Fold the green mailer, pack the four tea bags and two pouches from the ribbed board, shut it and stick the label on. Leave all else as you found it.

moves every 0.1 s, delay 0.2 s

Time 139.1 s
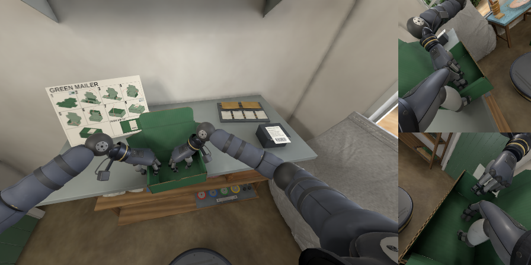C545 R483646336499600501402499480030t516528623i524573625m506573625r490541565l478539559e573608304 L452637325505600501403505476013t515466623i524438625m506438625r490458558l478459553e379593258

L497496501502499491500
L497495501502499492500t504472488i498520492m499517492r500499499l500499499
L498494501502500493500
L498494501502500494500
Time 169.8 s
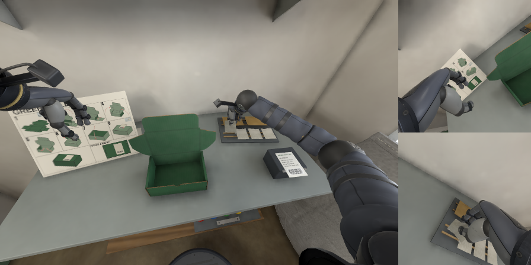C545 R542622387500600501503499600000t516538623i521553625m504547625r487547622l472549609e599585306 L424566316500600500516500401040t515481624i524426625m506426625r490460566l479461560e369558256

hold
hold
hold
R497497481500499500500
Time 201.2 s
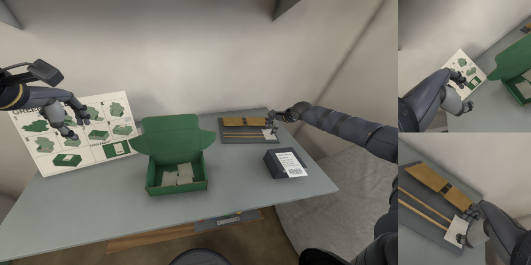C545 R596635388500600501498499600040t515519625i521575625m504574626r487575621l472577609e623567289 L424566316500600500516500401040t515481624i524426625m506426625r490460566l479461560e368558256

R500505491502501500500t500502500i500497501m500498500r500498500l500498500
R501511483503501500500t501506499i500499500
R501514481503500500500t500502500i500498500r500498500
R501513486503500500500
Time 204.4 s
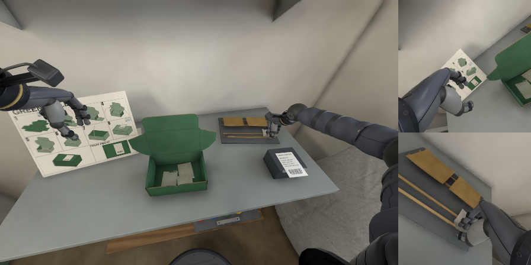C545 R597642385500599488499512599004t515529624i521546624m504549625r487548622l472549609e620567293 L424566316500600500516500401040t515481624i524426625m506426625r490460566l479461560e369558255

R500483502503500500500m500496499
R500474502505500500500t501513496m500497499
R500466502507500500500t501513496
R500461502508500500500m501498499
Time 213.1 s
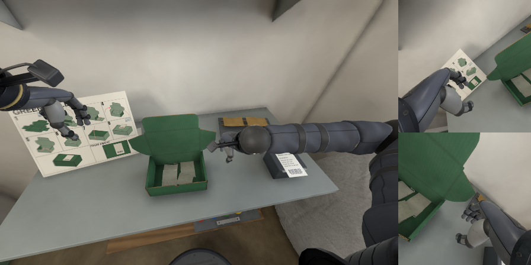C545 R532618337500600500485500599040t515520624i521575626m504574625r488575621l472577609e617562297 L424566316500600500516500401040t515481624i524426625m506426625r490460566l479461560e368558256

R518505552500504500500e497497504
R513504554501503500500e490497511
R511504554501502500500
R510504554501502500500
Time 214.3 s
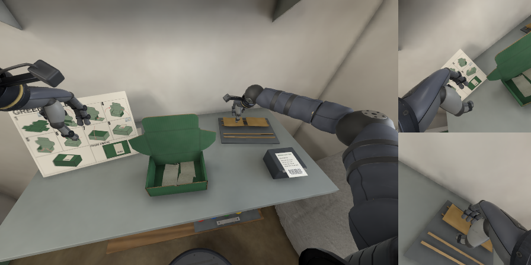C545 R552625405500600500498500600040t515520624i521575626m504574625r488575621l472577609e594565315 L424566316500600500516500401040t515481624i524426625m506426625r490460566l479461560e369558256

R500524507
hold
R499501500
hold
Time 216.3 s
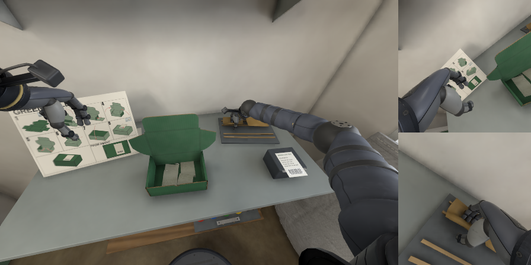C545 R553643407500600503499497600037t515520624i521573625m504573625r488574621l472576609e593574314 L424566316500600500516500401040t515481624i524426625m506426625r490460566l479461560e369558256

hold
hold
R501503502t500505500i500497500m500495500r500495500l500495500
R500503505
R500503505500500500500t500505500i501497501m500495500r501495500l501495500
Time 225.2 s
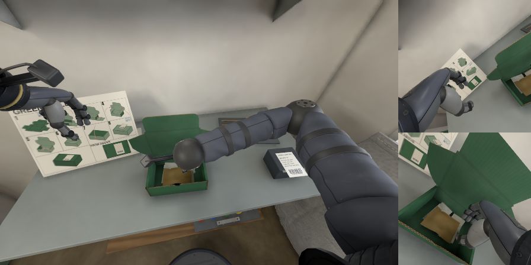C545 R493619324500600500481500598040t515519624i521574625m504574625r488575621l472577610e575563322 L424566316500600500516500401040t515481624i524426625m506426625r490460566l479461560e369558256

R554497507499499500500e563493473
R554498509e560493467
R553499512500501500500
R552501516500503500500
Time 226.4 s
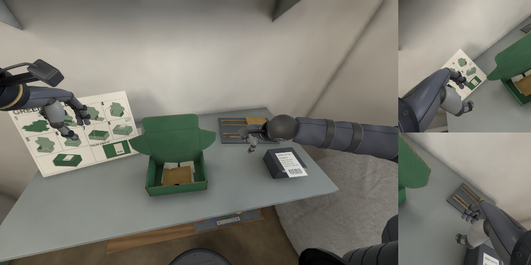C545 R556620350500600500493500600040t515519624i521574625m504574625r488575621l472577610e627558284 L424566316500600500516500401040t515481624i524426625m506426625r490460566l479461560e368558256

R524504548500502500500
R523504549500502500500
R523504549501503500500e486499520
R523504549501503500500e484499521
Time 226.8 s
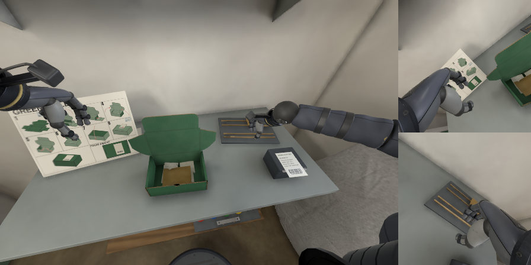C545 R568621371500600500497500600040t515519624i521574625m504574625r488575621l472577610e624559289 L424566316500600500516500401040t515481624i524426625m506426625r490460566l479461560e369558256

R523503550501502499500e482500522
R522504549501502499500
R522504549501503500500
R522506549501503500500
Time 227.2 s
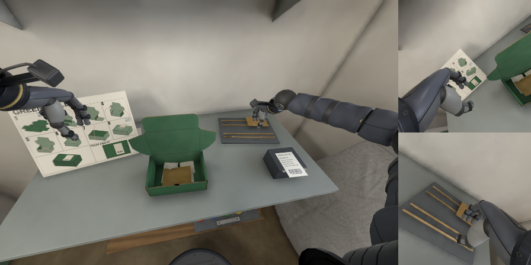C545 R578623393500600500500500600040t515519624i521574625m504574625r488575621l472577610e616559299 L424566316500600500516500401040t515481624i524426625m506426625r490460566l479461560e369558256

R521511546
R514523532501502499500
R507533517
R502524507
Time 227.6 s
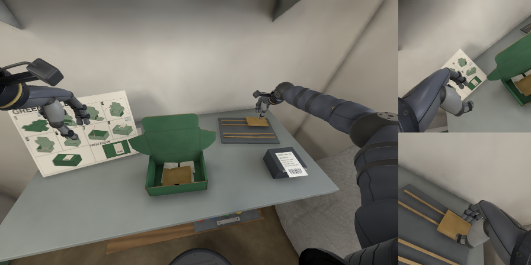C545 R587628411500600501504499600040t515519624i521574625m504574625r488575621l472577610e603564309 L424566316500600500516500401040t515481624i524426625m506426625r490460566l479461560e369558256

hold
hold
R500499499500500500500
R500500500
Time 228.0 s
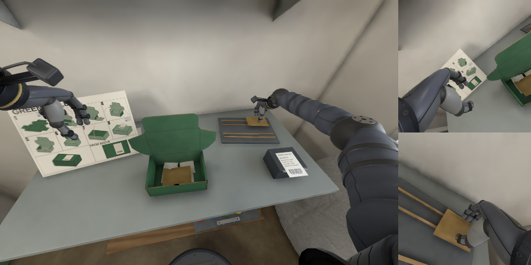C545 R587634413500600501504499600040t515519624i521574625m504574625r488575621l472577610e599568311 L424566316500600500516500401040t515481624i524426625m506426625r490460566l479461560e369558256

hold
R499501499t500502500r500498500l500498500
R500505492t500507499i500498500m500499500
R500511484t500502500m500498500
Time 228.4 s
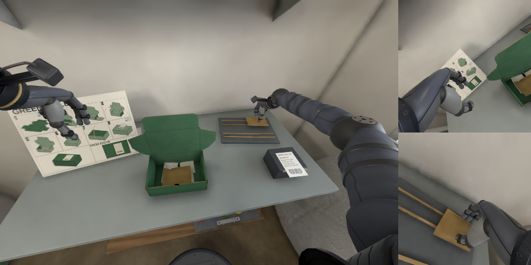C545 R587635413500600501504499600040t515519624i521574625m504574625r488574621l472576610e599568311 L424566316500600500516500401040t515481624i524426625m506426625r490460566l479461560e369558256

R500514483501500500500t500506499i500497500e515498490
R500515487t500498500i500499500
R499514493
R499515497i500501500
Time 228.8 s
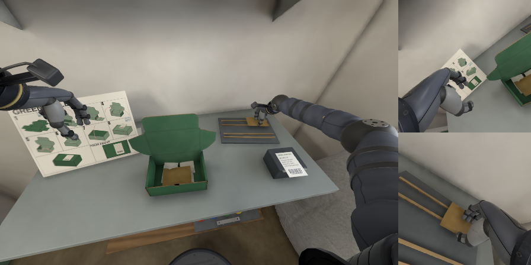C545 R587640407500600502504498600032t515524624i521572625m505572625r488573621l472575610e605568307 L424566316500600500516500401040t515481624i524426625m506426625r490460566l479461560e368558256

R499509499
Rm499500500
Rm499500501
hold
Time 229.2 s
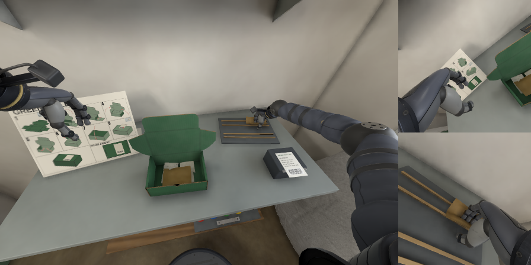C545 R587643406500600503504497600036t515521624i521572625m504572625r488573621l472575610e605570307 L424566316500600500516500401040t515481624i524426625m506426625r490460566l479461560e369558256

hold
hold
Rm500501500r500501500
R501503500t500503500i500497500m500496500r500496500l500497500
R501503502t500504500i500496500m500495500l500496500
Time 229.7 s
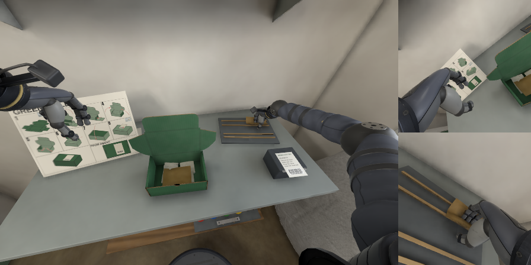C545 R587643406500600503504497600036t515521624i521573625m504572625r488573621l472575610e605570307 L424566316500600500516500401040t515481624i524426625m506426625r490460566l479461560e369558256

R500503504i500496500r500495500
R500503504500500500500t500503500i500496500m500495500r500495500l500495500
R501503503t500503500i500496500m500495500r500496500l500495500
R502502503496500500500i500496500m500496500r500496500l500494500
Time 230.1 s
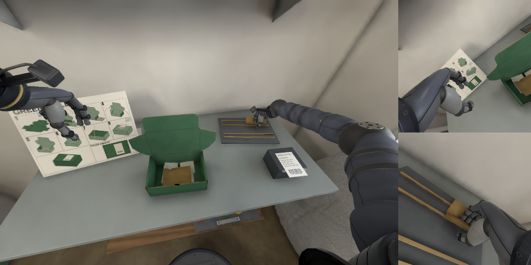C545 R587644408500600503504497600027t515525624i521568625m504567625r488567621l472570610e604570308 L424566316500600500516500401040t515481624i524426625m506426625r490460566l479461560e369558256

R501502504492500500500t500503500i500497500m500496500r500496500l500494500
R500501505490500500500t500503500i500497500m500496500r500496500l500494499
R500499504489500500500t500503500i500497500m500496500r500496500l500493499
R500499503492500501500t500504501i500497501m500496501r500496500l500494500
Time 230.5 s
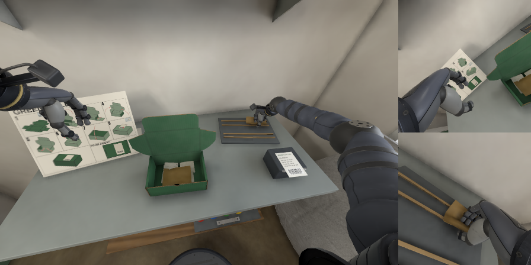C545 R588643409500600495504505600018t515529624i521563625m504561625r488562621l472562609e598571312 L424566316500600500516500401040t515481624i524426625m506426625r490460566l479461560e369558256

R500499503t500504500i500497500m500496500r500496500l501495500
Rt500505500i500496500m500495500r500496500l501495500
R500500502t500506500i500495500m500495500r500496500l500495500
Rm500495500r500496500l500495500
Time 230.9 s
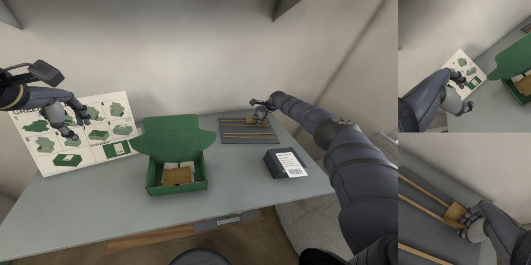C545 R587643410499599488504512599010t515533624i521559625m504556625r488557621l473555609e592572315 L424566316500600500516500401040t515481624i524426625m506426625r490460566l479461560e369558256

Rt500506500i500495500m500494500r500496500l500495500
Rt500507500i500495500m500494500r500496500
R501499500t500507499i500494499m500494499r500495500
R501496500t500509499i500493499r500495500
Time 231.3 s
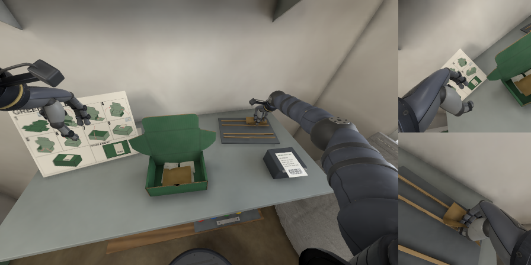C545 R587642411499599488504512599001t515537626i521554626m503552627r488552622l472549609e591572315 L424566316500600500516500401040t515481624i524426625m506426625r490460566l479461560e369558256

R500493500t500508498i500496499
R500491500501500500500t501516495i499492497m501494497
R500489500502500500500t501523491i498488495m501492496
R500480501504500500500t502526490i498487495m502491496
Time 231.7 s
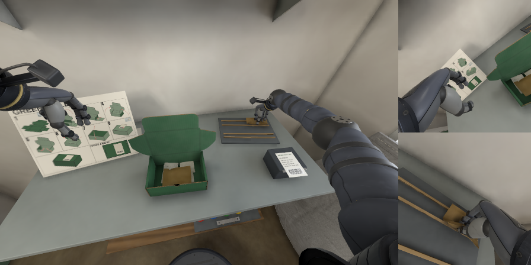C545 R587640411499599488504512599000t515537626i522553626m503550627r488547622l472549609e592571315 L424566316500600500516500401040t515481624i524426625m506426625r490460566l479461560e369558256

R500471503506500499500i499487495
R500464503507500500500e519480491
R500462503508500500500e518478491
R500474502e510487495
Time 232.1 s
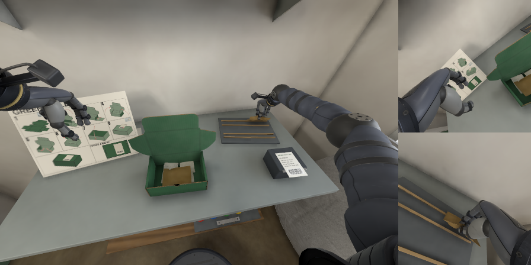C545 R587629412500600496504504600000t515538626i521553626m505551627r488547622l472549609e599565312 L424566316500600500516500401040t515481624i524426625m506426625r490460566l479461560e369558256

hold
R500501500500500500500
hold
hold
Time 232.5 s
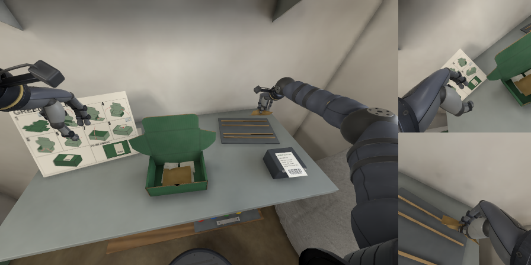C545 R587622413500600501504499600000t515538626i521553626m505551627r488547622l472549609e602561310 L424566316500600500516500401040t515481624i524426625m506426625r490460566l479461560e369558256

hold
hold
hold
hold
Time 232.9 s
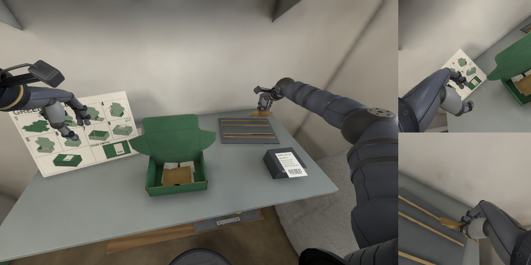C545 R587623413500600501504499600000t516539626i522554626m505551627r488547622l472549609e602562310 L424566316500600500516500401040t515481624i524426625m506426625r490460566l479461560e369558256

Rt501523491
R500499500
hold
hold
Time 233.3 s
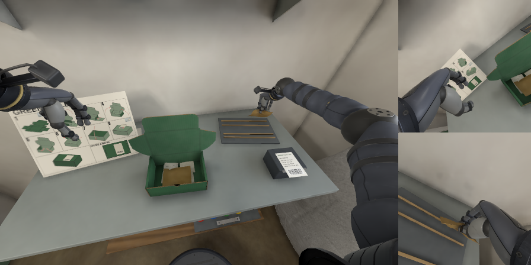C545 R587623413500600501504499600000t516539625i522554626m505551627r488547622l472549609e602562310 L424566316500600500516500401040t515481624i524426625m506426625r490460566l479461560e369558256

hold
hold
hold
hold
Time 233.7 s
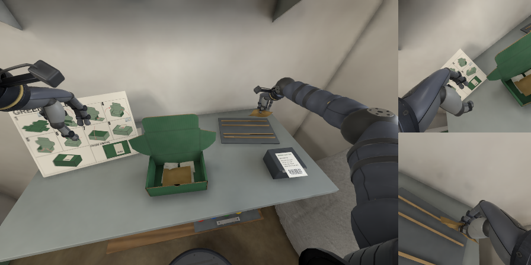C545 R587622413500600501504499600000t516539625i522554626m505551627r488547622l472549609e602561310 L424566316500600500516500401040t515481624i524426625m506426625r490460566l479461560e369558256

hold
hold
hold
hold
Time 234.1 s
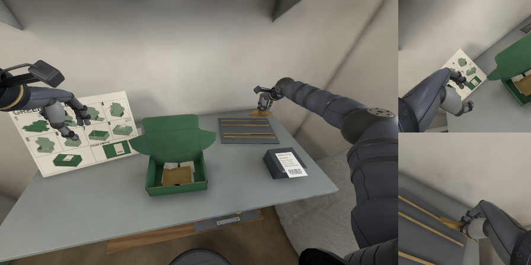C545 R587622413500600501504499600000t516539625i522554626m505551628r488547622l472549609e602561310 L424566316500600500516500401040t515481624i524426625m506426625r490460566l479461560e369558256

hold
hold
hold
hold
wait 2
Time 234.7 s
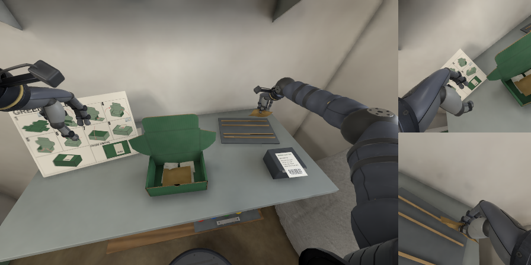C545 R587622413500600501504499600000t516539625i522554626m505551627r488547622l472549609e602561310 L424566316500600500516500401040t515481624i524426625m506426625r490460566l479461560e369558256

hold
hold
hold
hold
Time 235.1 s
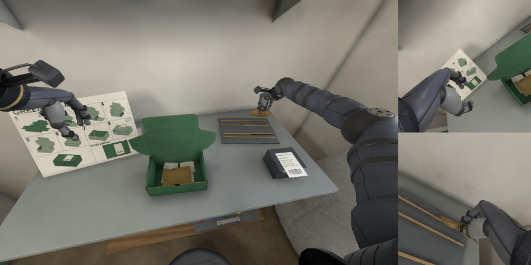C545 R587622413500600501504499600000t516539625i522554626m505551627r488547622l472549609e602561310 L424566316500600500516500401040t515481624i524426625m506426625r490460566l479461560e369558256

hold
hold
hold
hold
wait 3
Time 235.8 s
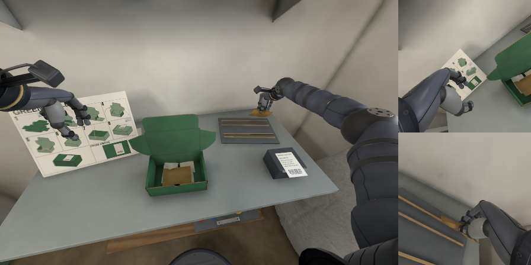C545 R587622413500600501504499600000t516540625i522554626m505551627r488547622l472549609e602561310 L424566316500600500516500401040t515481624i524426625m506426625r490460566l479461560e369558256

hold
hold
hold
hold
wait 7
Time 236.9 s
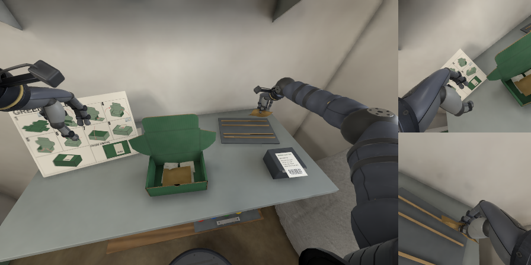C545 R587622413500600501504499600000t516540625i522554626m505551627r488547622l472549609e602561310 L424566316500600500516500401040t515481624i524426625m506426625r490460566l479461560e369558256

hold
hold
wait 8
R491498481500499500500
R482496461500498500500
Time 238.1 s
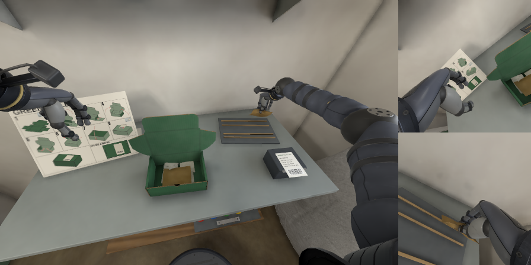C545 R587622413500600501504499600000t516539625i522554626m505551627r488547622l472549609e602561310 L424566316500600500516500401040t515481624i524426625m506426625r490460566l479461560e369558256

R477494450500497500500
R476493448
R475494448500498500500
R475495449499497501500e522494476
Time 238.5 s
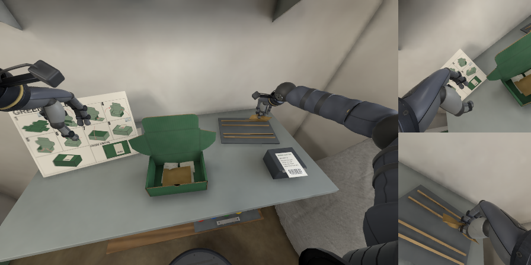C545 R578620394501600501501499600000t516539625i522554626m505551627r488547622l472549609e616558299 L424566316500600500516500401040t515481624i524426625m506426625r490460566l479461560e368559256

R475494449499497501500e518495478
R476494448499497500500e514498480
R476494448499497500500e512498482
R475494449
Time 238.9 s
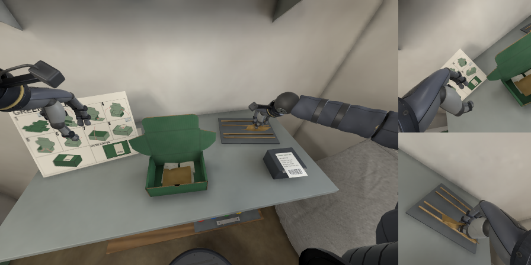C545 R568618372500600501497499600000t516539625i522554626m505551627r488547622l472549609e624556289 L424566316500600499516499401040t515481624i524426625m506426625r490460566l479461560e369558256

R472494450499497500500
R469494452499496500500
R465494457499496500500
R459494462499495500500
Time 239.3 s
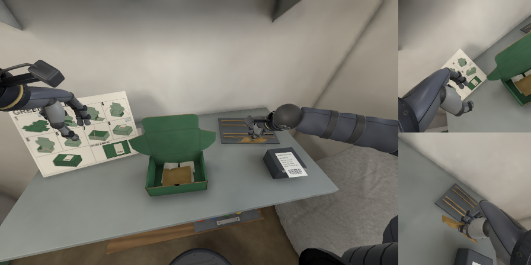C545 R556615350500600501493499600000t516539625i522554626m505551627r488547622l472549609e627556284 L424566316500600500516500401040t515481624i524426625m506426625r490460566l479461560e369558256

R454493468499494500500e481495527 Le500499500
R450493474499494500500e474493535
R448493477499494500500e467495539
R448494479499495500500e461496540
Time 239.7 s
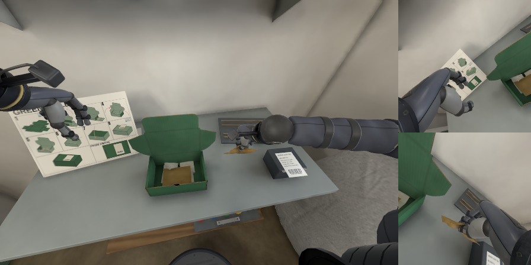C545 R537612336500600501485499599000t516539625i522554626m505551627r488547622l472549609e620555294 L424566316500600500516500401040t515481624i524426625m506426625r490460566l479461560e368558256

R447495483499496500500e451495541
R445497486e444496540
R444500489e441499536
R444501492e437502529
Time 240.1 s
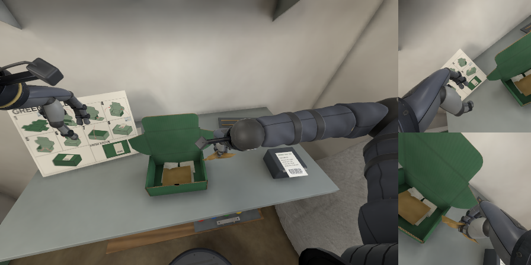C545 R514610328500600500480500598000t516539625i522554626m505551627r488547622l472549609e599553312 L424566316500600500516500401040t515481624i524426625m506426625r490460566l479461560e368558255

R444501494e438501523
R445502495500501501500
R446507495
R451516496501501500500
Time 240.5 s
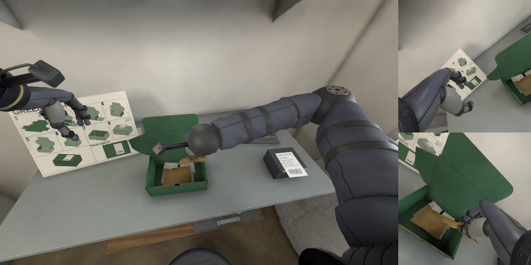C545 R490611326500600499480501598000t516539625i522554626m505551627r488547622l472549609e573554322 L424566316500600500516500401040t515481624i524426625m506426625r490460566l479461560e369558255

R468532499501501500500e463518502
R485547503e481525499
R497551505e494528498
R501546504e497526497
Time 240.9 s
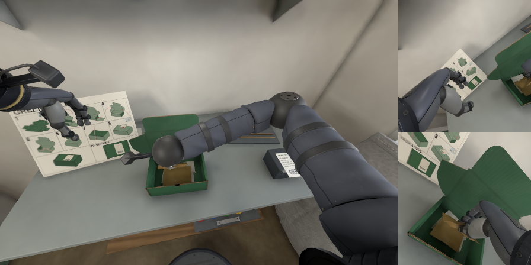C545 R475624325501600500482500598000t516539625i522553626m505551627r488547622l472549609e556562324 L424566316500600500516500401040t515481624i524426625m506426625r490460566l479461560e369558256

R502528502
hold
hold
hold
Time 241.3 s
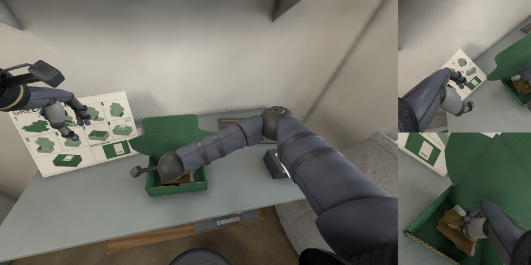C545 R474637326500600500482500598000t516539625i522553626m505551627r488547622l472549609e555569323 L424566316500600500516500401040t515481624i524426625m506426625r490460566l479461560e369558255

hold
hold
hold
R500500500
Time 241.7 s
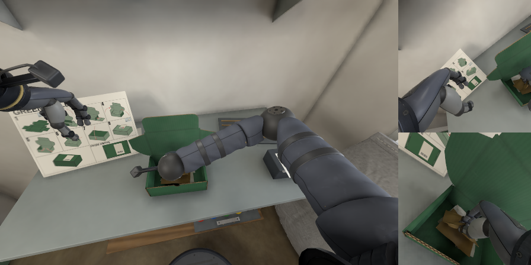C545 R474637326500600500482500598000t516539625i522553626m505551627r488547622l472549609e555569323 L424566316500600500516500401040t515481624i524426625m506426625r490460566l479461560e368558255

R500503500t501520492i498489496m499493496r500502500l499502500
R500508500t500505497i499502499m499506499r500508501l498510502
R500510500t500486499i500515500m499518499r499524501l498522501
Rt500477500i500522499m500523499r499526500l500523500
Rt500476500i500521499m500518499r500520500l501518499
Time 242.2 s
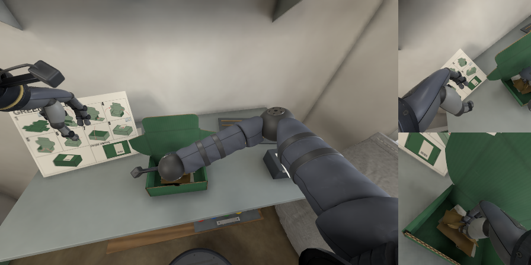C545 R474639326500600500482500598000t515541624i521556626m504554626r487552622l471555610e555571323 L424566316500600500516500401040t515481624i524426625m506426625r490460566l479461560e369558255

Rt500487500i500510499m501510499r501509499l502510499
Rt500496500l502505499
Rm500502500
R500495500t500501500
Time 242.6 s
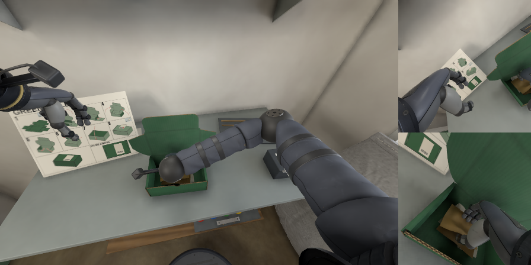C545 R474640326500600500482500598044t515517624i521577625m504575625r487576622l472577610e555571323 L424566316500600500516500401040t515481624i524426625m506426625r490460566l479461560e369558255

R500484499
R502473497
R506465493e506478503
R514461492e512475502
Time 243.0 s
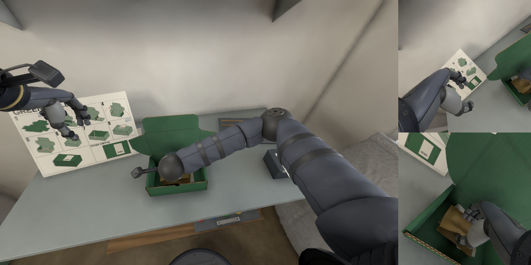C545 R474635326500600500481500598044t515517625i521577625m504576625r488577622l473578609e556568323 L424566316500600500516500401040t515481624i524426625m506426625r490460566l479461560e369558255

R524460494e525476501
R533463497500499500500e536477499
R540467500499498500500e545478494
R543470502499498499500e548478490
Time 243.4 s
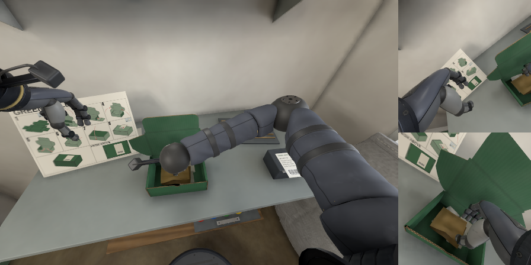C545 R482618323500600500481500598044t515517625i521577625m504576625r488577622l473578609e566557324 L424566316500600500516500401040t515481624i524426625m506426625r490460566l479461560e369558256

R543472503500498499500
R542471503500498500500
R543471502500498500500
R542472502500498499500
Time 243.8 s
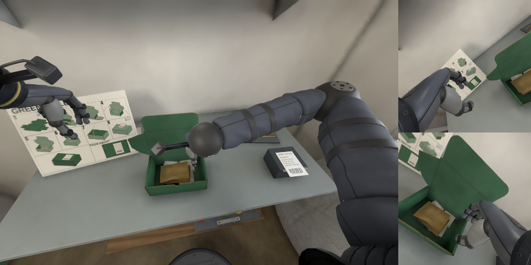C545 R500604324500600500478500598044t515517625i521577625m504576625r488577622l473578609e588548317 L424565316500600500516500401040t515481624i524426625m506426625r490460566l479461560e369558256

R539474503500497499500e546487471
R530480502
R515490501
R503498500499500500500
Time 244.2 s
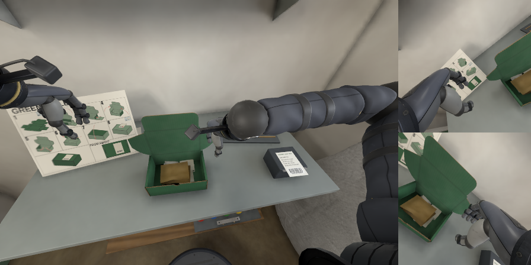C545 R518593325500600501475499597044t515517625i521577625m504576625r488577622l473578609e606544306 L424566316500600500516500401040t515481624i524426625m506426625r490460566l479461560e368558256

hold
R499501501
hold
B496500499
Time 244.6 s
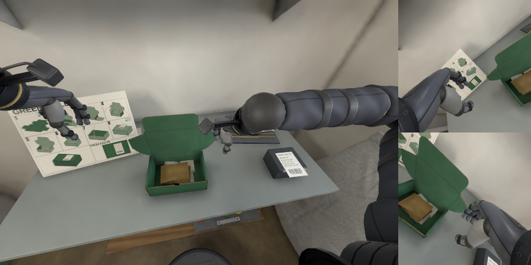C545 R520592325500600500475500597044t515517625i521577625m504576625r488577622l473578609e608544305 L424566316500600500516500401040t515481624i524426625m506426625r490460566l479461560e369558256

B485500496
B469500492
B459500488
B458501487
